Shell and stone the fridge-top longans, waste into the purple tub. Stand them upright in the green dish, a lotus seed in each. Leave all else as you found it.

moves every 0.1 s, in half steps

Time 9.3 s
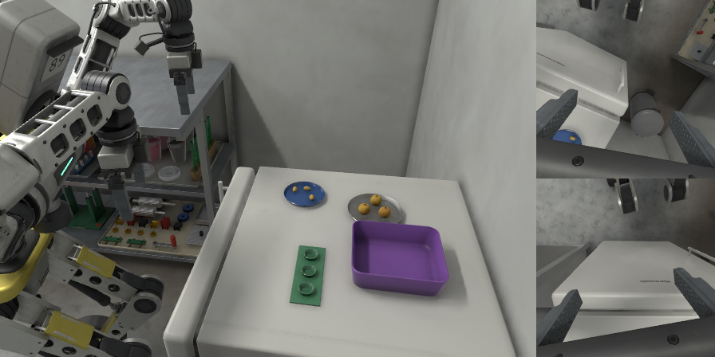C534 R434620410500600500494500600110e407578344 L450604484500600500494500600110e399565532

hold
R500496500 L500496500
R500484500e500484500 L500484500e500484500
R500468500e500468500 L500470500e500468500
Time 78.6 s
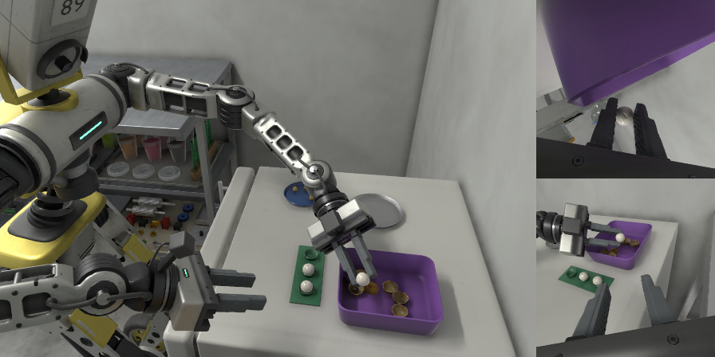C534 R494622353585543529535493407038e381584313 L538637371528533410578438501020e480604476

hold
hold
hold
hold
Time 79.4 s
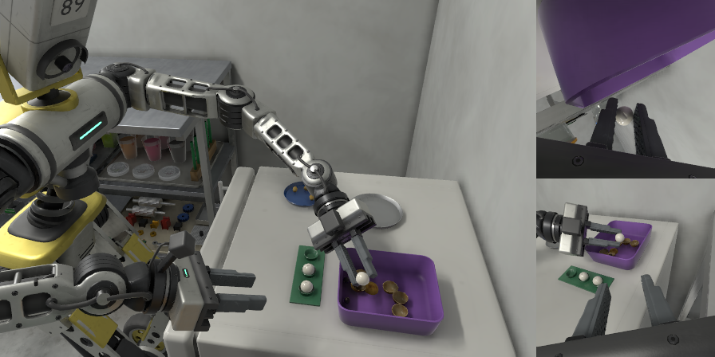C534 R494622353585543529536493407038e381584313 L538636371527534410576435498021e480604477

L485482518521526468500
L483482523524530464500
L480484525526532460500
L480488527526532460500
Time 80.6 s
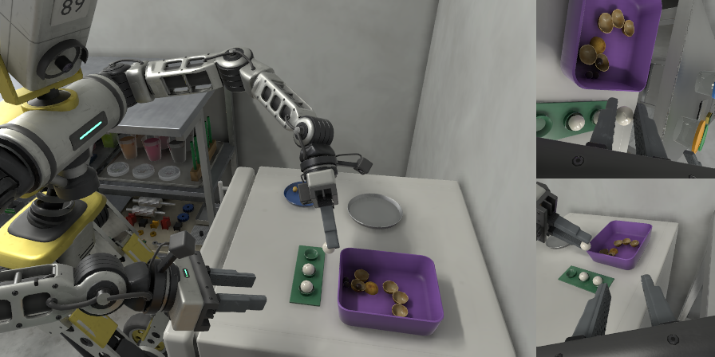C534 R494622353585543529536493407038e381584313 L526633387513568428480430431021e481585487

L485508527525532459500
L485512527527532458500
L486514528528532459500
L486518528526532460500
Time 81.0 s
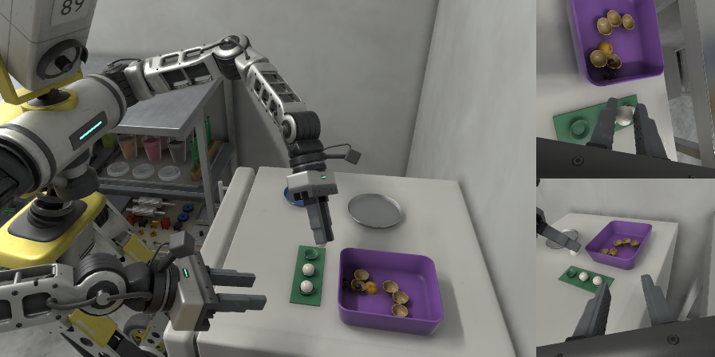C534 R494622353585543529536493407038e381584313 L523635393519576438444457429021e480578489

L486524528526532460500e489464501
L487526526526530460500
L487524523523528467500
L490522519519524472500
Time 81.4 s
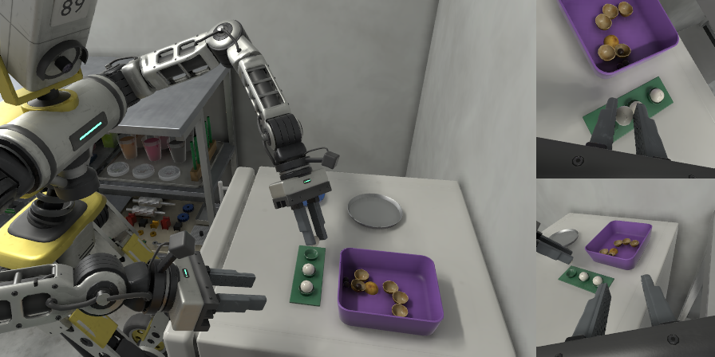C534 R494622353585543529536493407038e381584313 L520640399528580448421488440021e477571489

L493524513513516482500
L496524505508508489500
L499516503
hold
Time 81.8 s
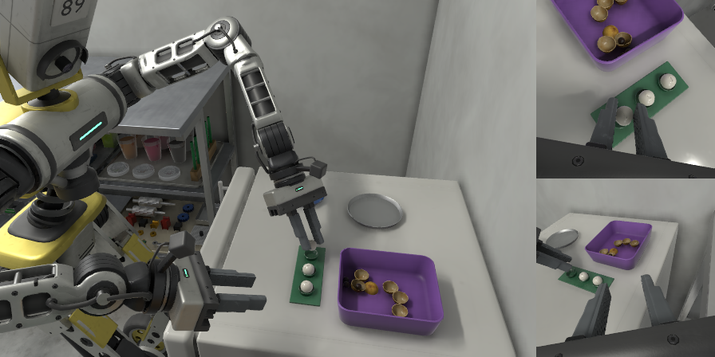C534 R494622353585543529536493407038e381584313 L520645401532581451416500446021e477569488

L500500500
hold
hold
hold
L501512502
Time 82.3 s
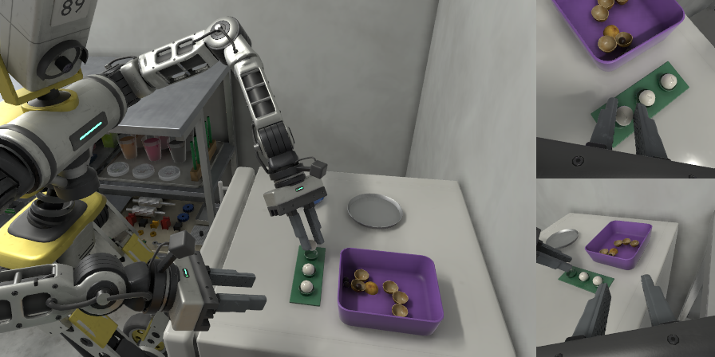C534 R494622353585543529536493407038e381584313 L520645401532581451416500446021e477569488

L501524502e507518501
L501528502e509524504
L501520502e507520505
L501510502
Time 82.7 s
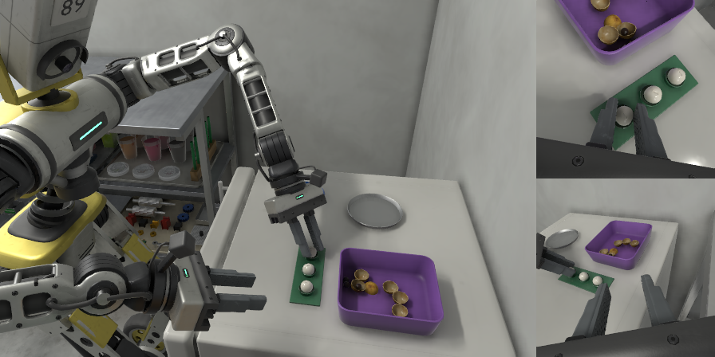C534 R494622353585543529535493407038e381584313 L520650401532581451416500446021e478573488

hold
L500500500
hold
L498500501500500500510
L500500500500500500507
L500500500
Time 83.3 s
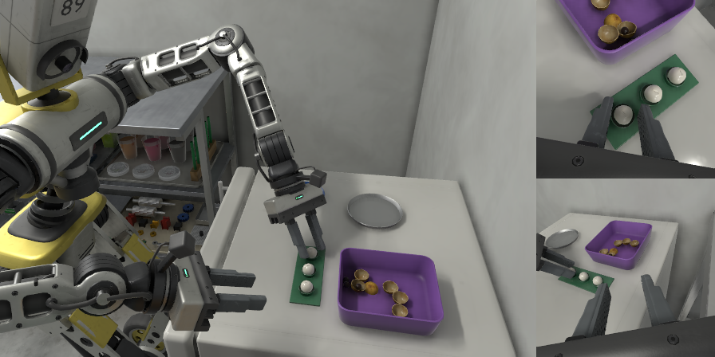C534 R494622353585543529535493407038e381584313 L520650401532581451416500446031e478574489

hold
hold
hold
hold
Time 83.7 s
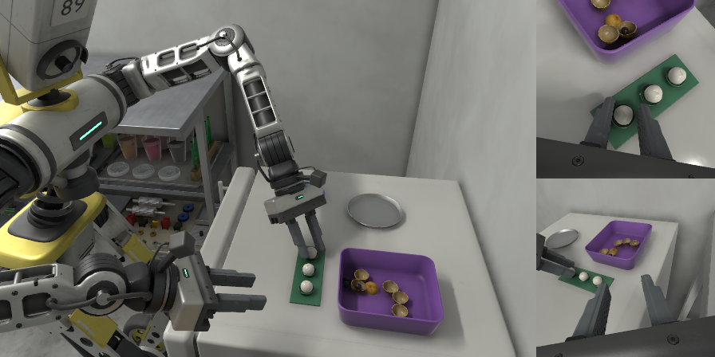C534 R494622353585543529536493407038e381584313 L520650401532581451416500446028e478574489

hold
hold
hold
hold
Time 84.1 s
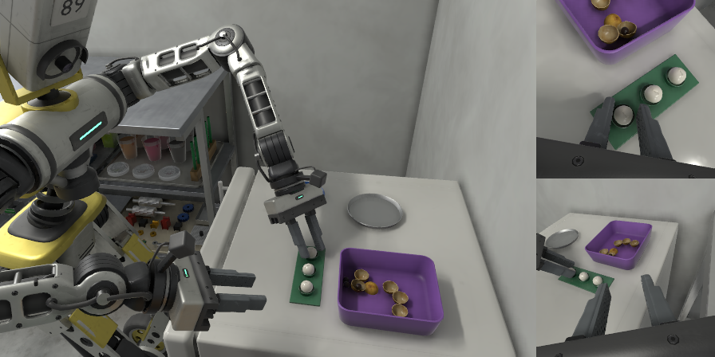C534 R494622353585543529536493407038e381584313 L520650401532581451416500446028e478574489

hold
L501482502
L501466506498502501500
L504466532495512498500
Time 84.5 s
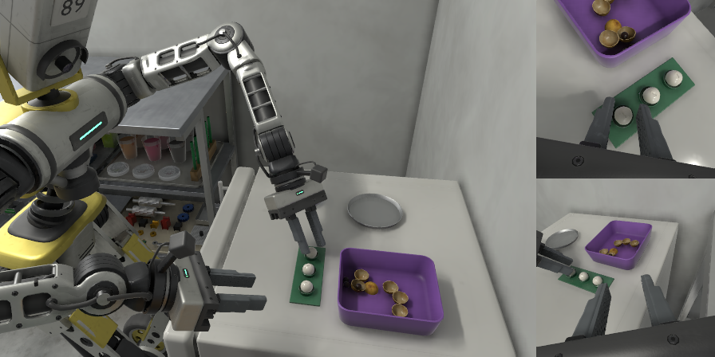C534 R494622353585543529536493407038e381584313 L520647402532581450416500446028e478573490

L505480563492524498500
L507494587487532498500
L507504596485534497500
L509508600485536497500
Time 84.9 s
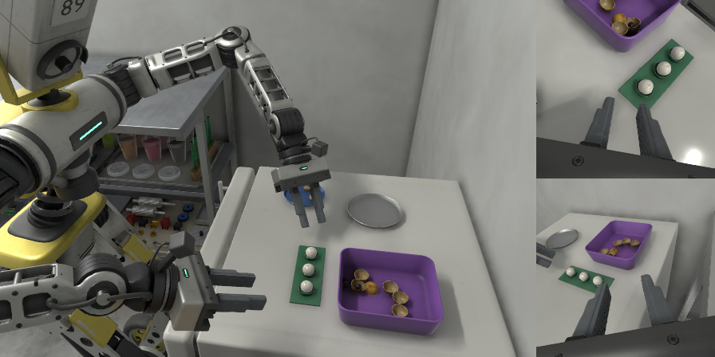C534 R494622353585543529536493407038e381584313 L521644418522575438407497464028e478582514

L508508601486538496500
L508508601485538494500
L507508599485536494500
L506508593486534496500
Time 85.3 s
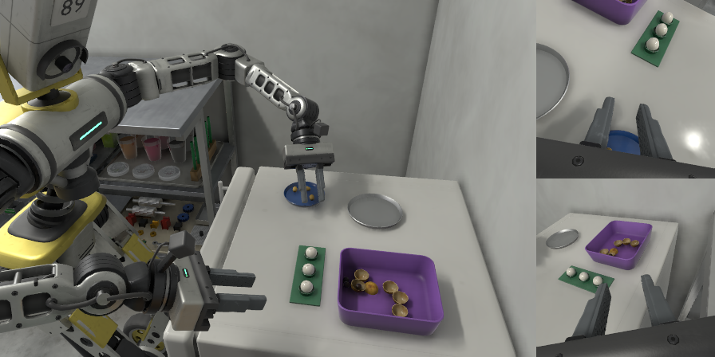C534 R494622353585543529536493407038e381584313 L523646440506567426400498490028e471597533

L504506582486532496500
L504504562491524496500
L503502542495516498500
L502502520497508499500
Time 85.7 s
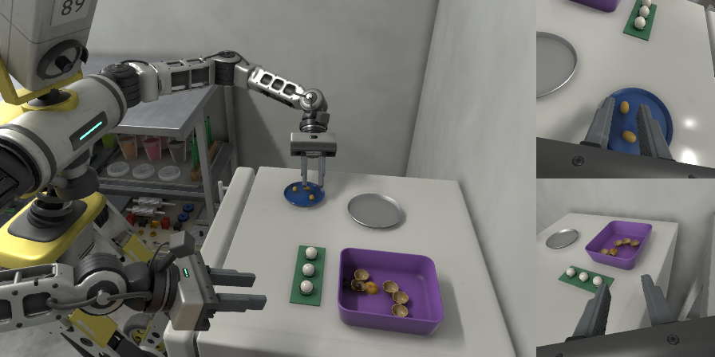C534 R494622353585543529536493407038e381584313 L523647454493562422400500509028e468603537

L501502506
L500500500
hold
L499502498500498500490
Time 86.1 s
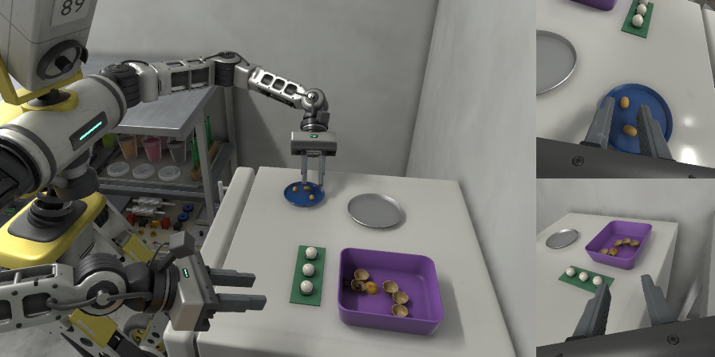C534 R494622353585543529535493407038e381584313 L523647455493561421400500509027e468603538

L500508491500492500500
L498514483502486499500
L496516477502486499500e499492503
L497516479500490500500
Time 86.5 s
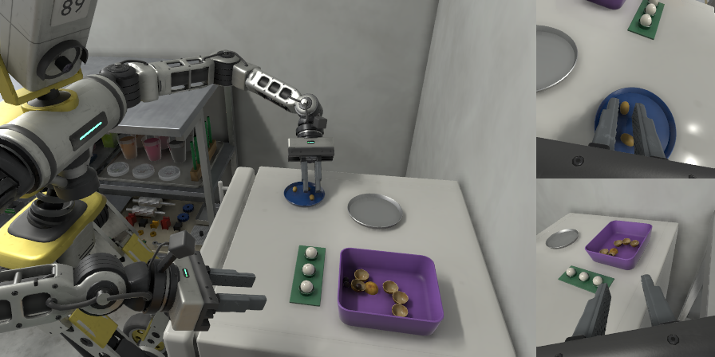C534 R494622353585543529535493407038e381584313 L523650451500562421400500501018e467603538

L499514482500494500500
L499512487
hold
hold
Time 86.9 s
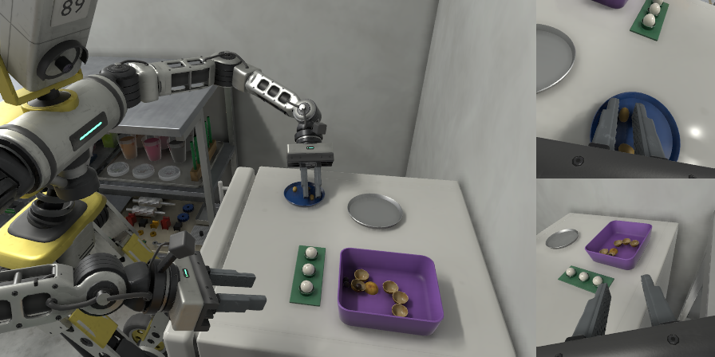C534 R494622353585543529536493407038e381584313 L523652449501562421400500499018e468603537

L500500500
hold
L500500500500500500497
L500500500500500500496
L500500500500500500497
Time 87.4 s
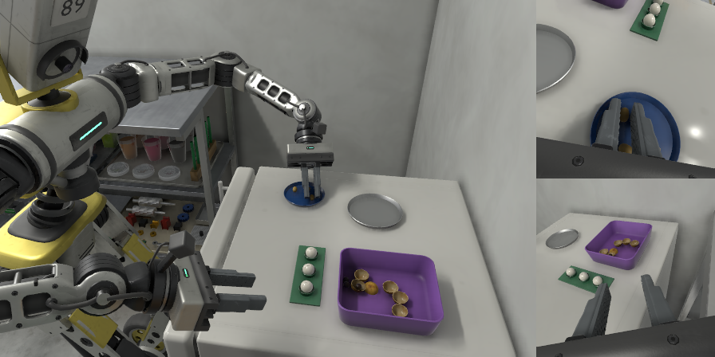C534 R494622353585543529536493407038e381584313 L523652449501562421400500499012e468603537

hold
L500500500500500500497
hold
hold
hold
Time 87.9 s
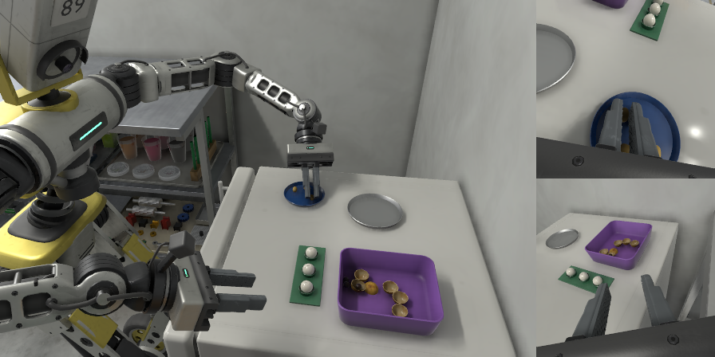C534 R494622353585543529536493407038e381584313 L523652449501562421400500499010e468603537

L499480498502502499500
L499464494503506496500
L496470484508516489500
L493486472514528481500
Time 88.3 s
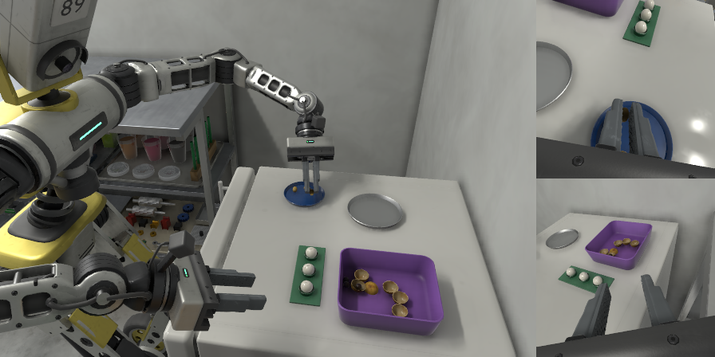C534 R494622353585543529535493407038e381584313 L522646447498565424400506508010e469601536

L493496463518538474500
L491498459520544471500
L490498457521546468500
L490500457521546468500
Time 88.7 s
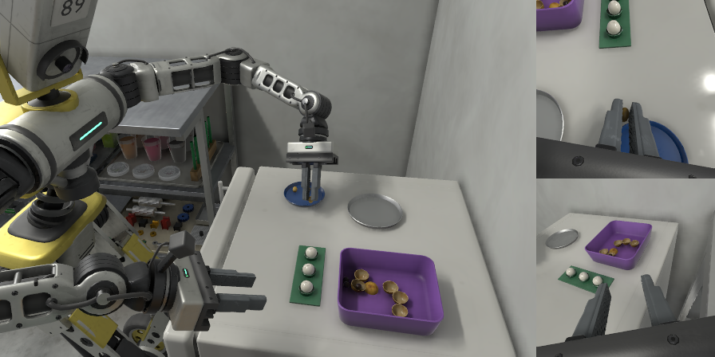C534 R494622353585543529535493407038e381584313 L520646438491577437412523541010e475597526

L492500456522544470500
L493500458522544470500
L495496457521546468500
L495498457521546468500e513470440
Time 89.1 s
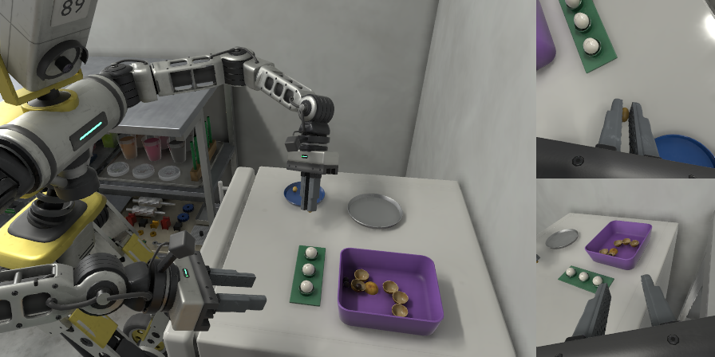C534 R494622353585543529535493407038e381584313 L519645429492588453438532572010e480593513

L495498457521544468500
L495498457521544468500
L496496459522544470500
L497496458522544470500
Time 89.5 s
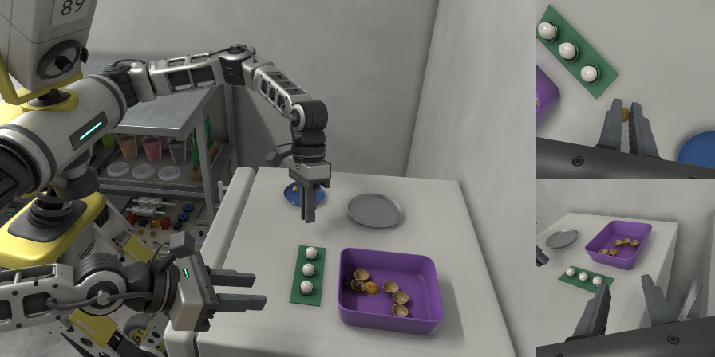C534 R494622353585543529535493407038e381584313 L518645420501595470473529592010e481587500

L496496456523546467500
L498496455521546468500
L499494457521544468500
L499494457522544470500
